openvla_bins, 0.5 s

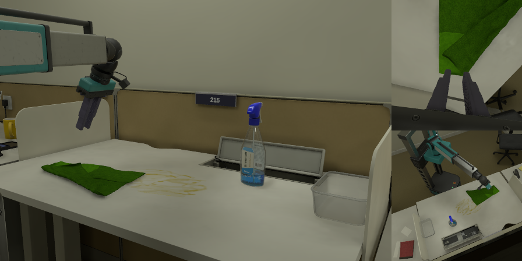R -372 -19 1220, -40 85 33, -39 16 -90, 24. Camera 372, 0 -98 -18

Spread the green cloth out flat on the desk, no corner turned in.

115 168 155 127 186 142 48
